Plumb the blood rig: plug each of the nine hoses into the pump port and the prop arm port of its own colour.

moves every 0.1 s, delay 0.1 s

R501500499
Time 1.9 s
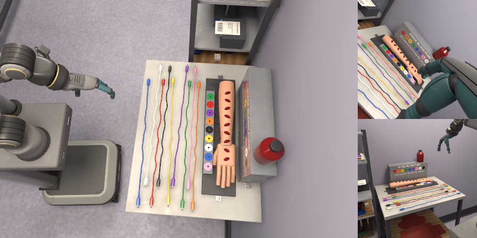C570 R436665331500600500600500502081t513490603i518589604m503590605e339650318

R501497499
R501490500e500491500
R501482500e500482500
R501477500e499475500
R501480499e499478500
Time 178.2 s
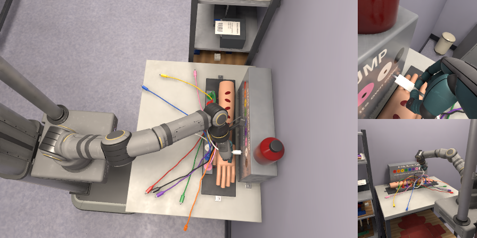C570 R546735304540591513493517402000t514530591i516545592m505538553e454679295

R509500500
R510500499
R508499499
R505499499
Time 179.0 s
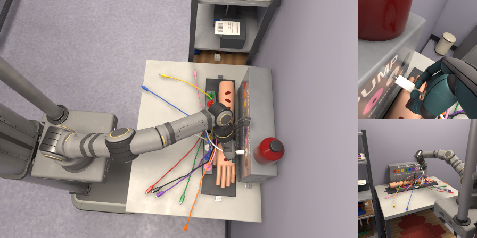C570 R549735304540591513492517402000t514531591i517545592m505538553e456683298

R502493500t501510495i500490494
Rt501511494i501489493
Rt502512494
hold
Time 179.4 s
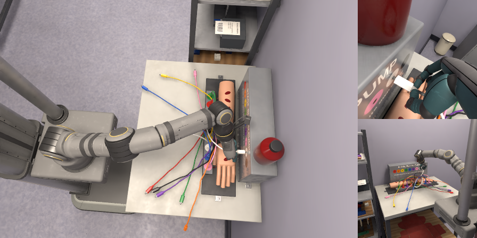C570 R549733304540591513492517402000t514531591i516546593m505538553e456682298

hold
hold
R503499500t503518488i504483487
R506499501t505525481i506477479
R508499501t505525480
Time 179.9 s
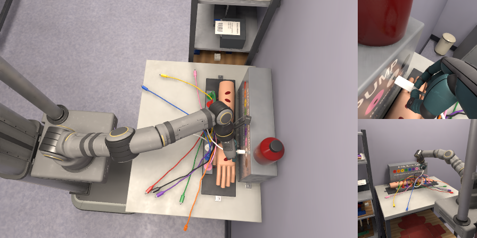C570 R549733304540591513492517402000t514531591i516546592m505538553e456683298

R510499501i506476478
R511499501t505525480
R513500501
hold
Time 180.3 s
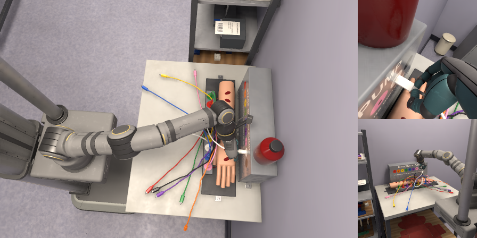C570 R551733305539591513492517402000t514532591i515546593m505538553e457685301

hold
R507500500
R504500499
R501500499
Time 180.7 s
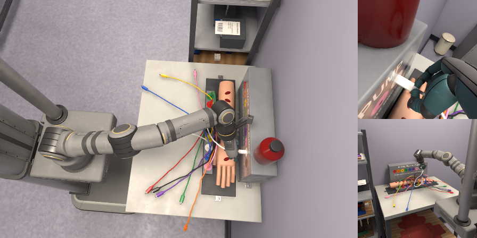C570 R551733304540591513492517402000t514533591i515547593m505538553e458686302

R499500498
hold
hold
hold
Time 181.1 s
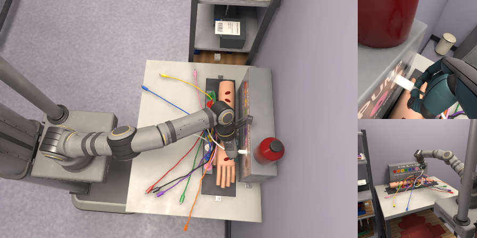C570 R551733304540591513493517402000t514533591i515546593m505538553e457684299

Rt505524481i506476478
Rt504521485i505479483m500501499
Rt503517489i504482487m500501498
Rt503515490i504484488m500500499
Rt502507495i502492494m500499504
Rt501498499i500502498m500499506
Rt500495500i499506499m500499509
Rt500494500i499507499m500499507
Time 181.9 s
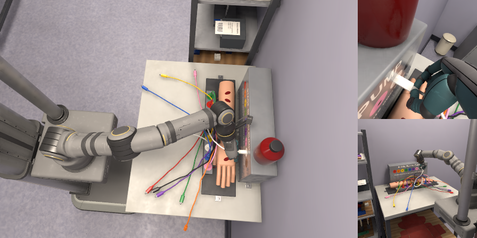C570 R550733304540591513493517402000t515531591i516547592m505537555e457684299

Rt500495500i499505500m500500502
Rt500498500m500500502
hold
R497494499i500499500
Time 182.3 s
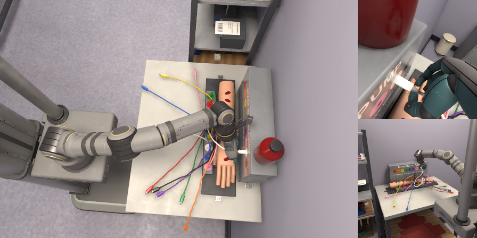C570 R550733304540591513492517402006t514526591i515553592m506537561e457684299

R493485497
R489475501498496499500
R486471510493488497500
R484471524487476493500
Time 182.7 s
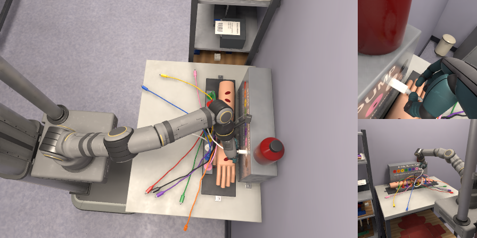C570 R548728304540591513495516402006t514526591i515552592m506536562e455681298

R482474536483465488500
R479478544482456484500
R475485548485450482500
R471490552491447482500e453460485
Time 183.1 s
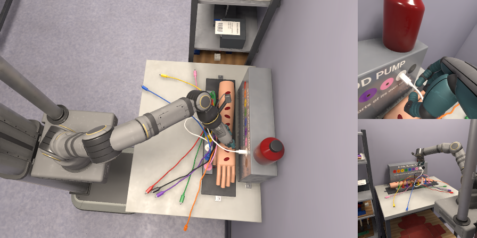C570 R543719316548587513534496406006t514526591i515552592m506536562e446667294

R466494555498445485500e454467484
R460498558505446490500e459476484
R454504559511448497500e468485483
R450512558514452505500e478491487
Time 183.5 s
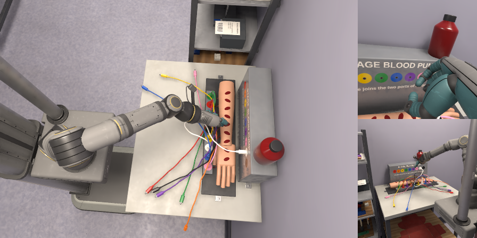C570 R532717335546579540580483442006t514526591i515552592m506536562e431655289

R448520555514456512500e485488510
R447523552511459517500e489485536
R445525549507461520500e494487544
R443524547502461519500e503495535
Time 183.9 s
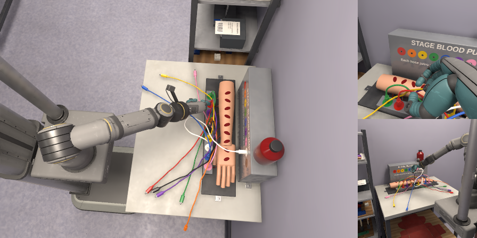C570 R513724354508575566599500487006t514526591i515552592m506536562e424651291

R442525544498460516500
R441532542493459511500
R443538540491459506500
R444545538490459499500
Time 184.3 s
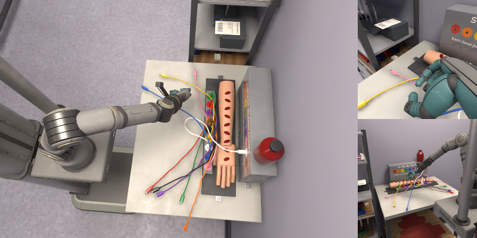C570 R493732369467575558593517531006t514526591i515552592m506536562e427650300

R446550535491460493500
R449552532493462488500
R453550529496464485500
R460546525498471487500
